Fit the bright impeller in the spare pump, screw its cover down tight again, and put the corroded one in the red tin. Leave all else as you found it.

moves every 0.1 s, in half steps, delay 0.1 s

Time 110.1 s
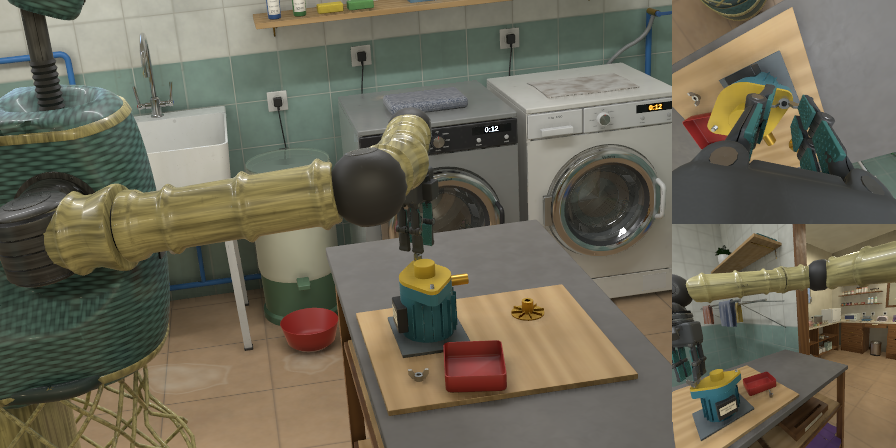C521 R528682701500600500569500573032e504610585

R499512502500600500500
R500518500500584500500e501506503
R500520500500560500500
R500516500500534500500
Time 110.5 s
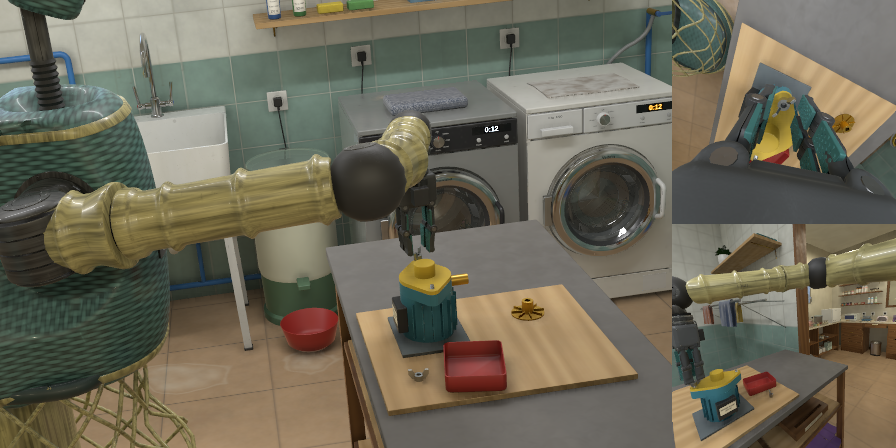C521 R528685701500600500599500515032e505611585

hold
R497500501500502500500
hold
R500500500500500500468
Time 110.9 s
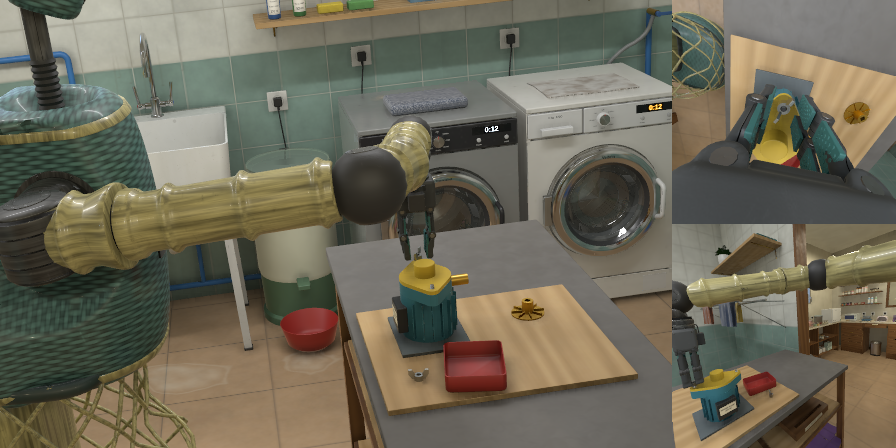C521 R527686702500600500600500505032e505611585

R501500498500496500500
R501500498500490500500
R498498499500460500500
R498494499500426500500
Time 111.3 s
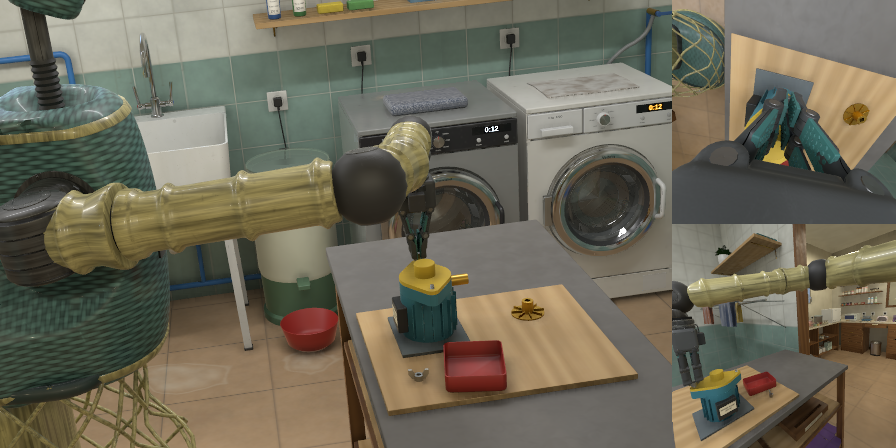C521 R528686701500600500599500512003e505611585

R500494500500436500500
R500496500500472500500
hold
R500500500
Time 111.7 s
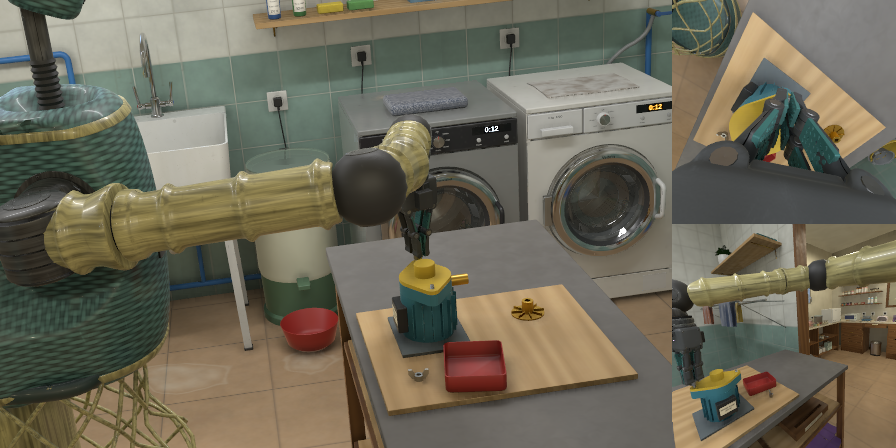C521 R528685701500600500589500546003e505611585

R500500500500500500526
hold
R500496500500502500500
R500492500500528500500
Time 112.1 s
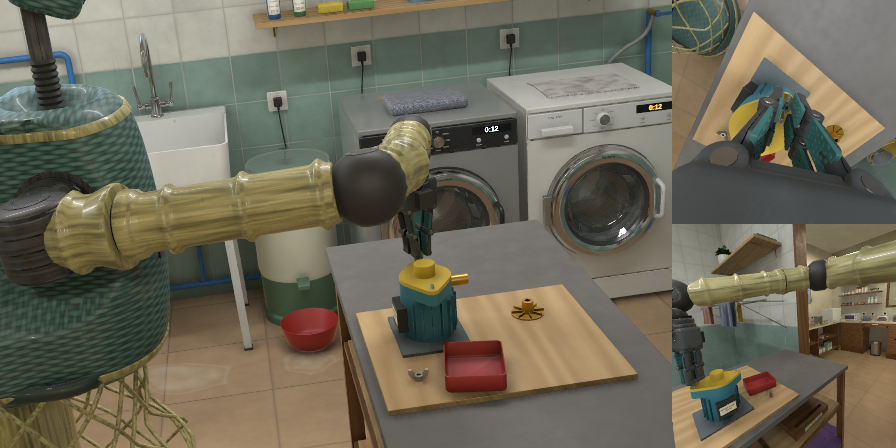C521 R528685701500600500589500546031e505611585

R499486502500560500500
R497486501500582500500e498486499
R498486499500594500500e498486499
R500490500500600500500e497482501
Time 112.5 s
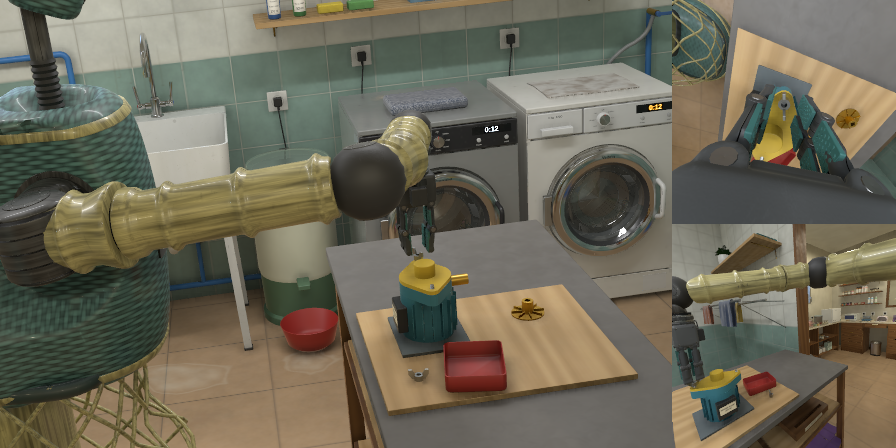C521 R527683701500600500600500501032e504608585

R500496500500600500500e499486504
R500500500500598500500
R500500500500596500500
R500500500499596502500
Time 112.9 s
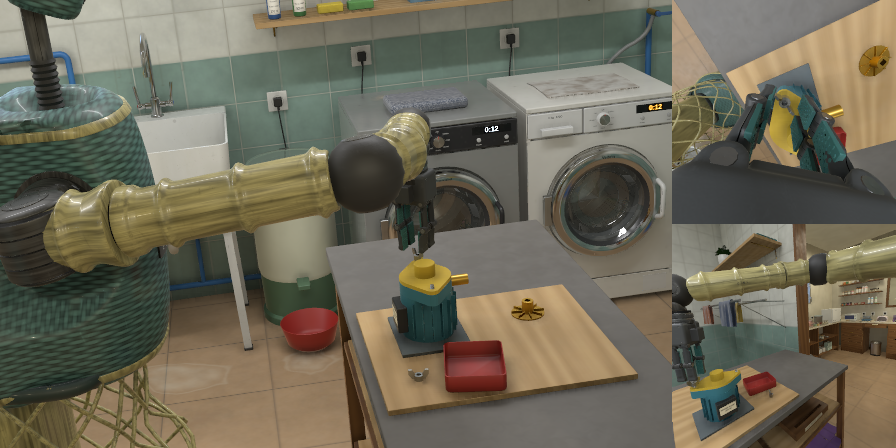C521 R528682701500600500574500433032e504605585

R497500501499596502500
R499498502500598500500
R499498502500598500500e498486506
R500504500500598500500
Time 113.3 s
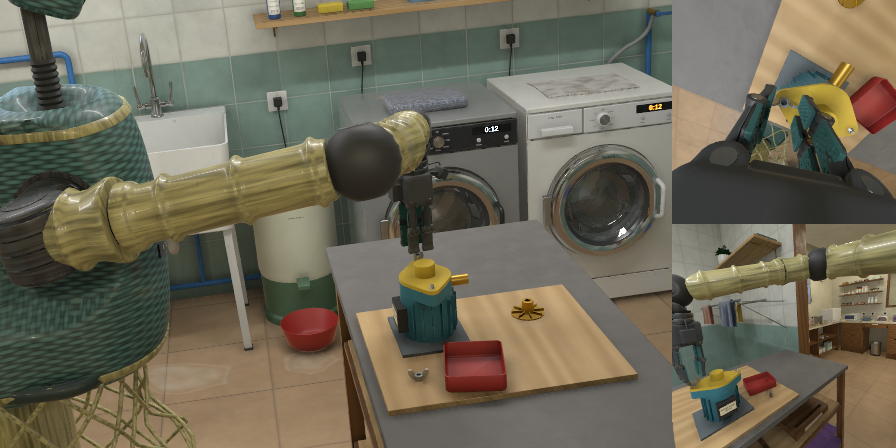C521 R528682701500600500511500401032e503601586

R500510500498600499500
R500514500498588499500
R497520501500564500500
R498518499502538501500
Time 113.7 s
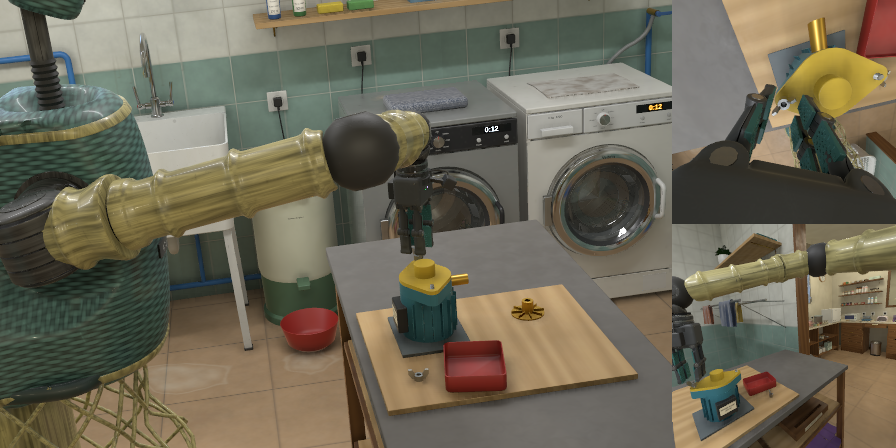C521 R528684701500600500446500416032e503598588

R501508498500516500500
hold
hold
R499500502500498500468
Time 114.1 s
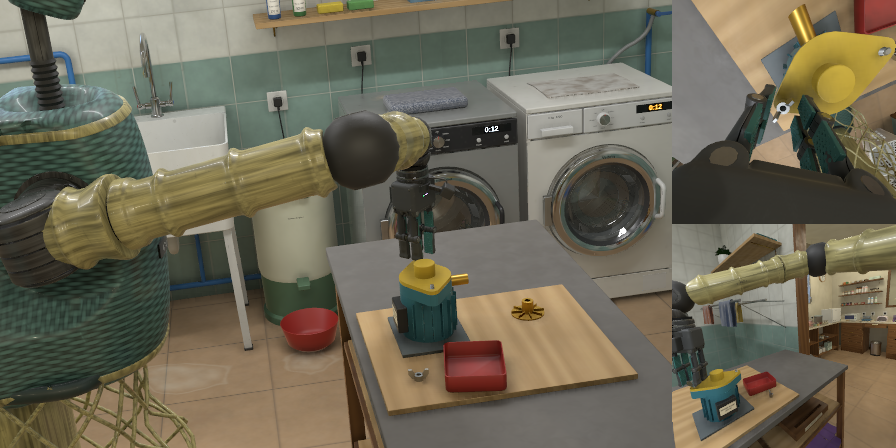C521 R528686701500600500437500423032e503598588

R499500502500496500500
R499500502500488500500
R499498502500458500500e503518497
R499498502500426500500
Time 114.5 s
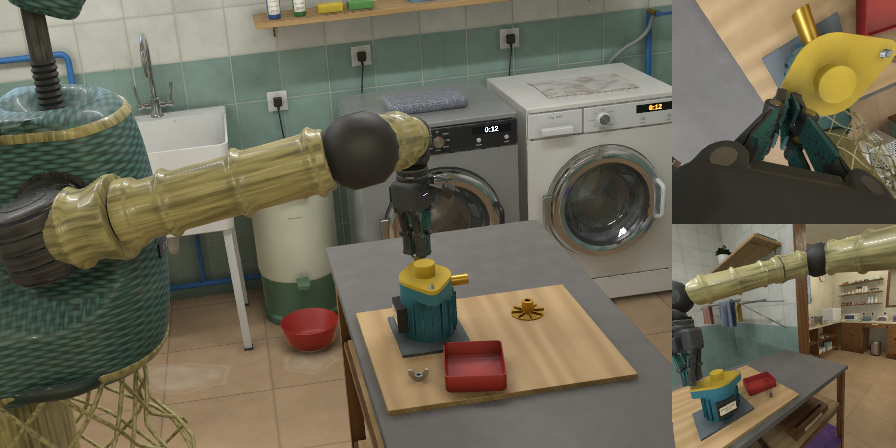C521 R528686701500600500443500418003e503600588

R499498502502410501500
R499498502502404501500
R499498502500402500500
R499498502500402500500
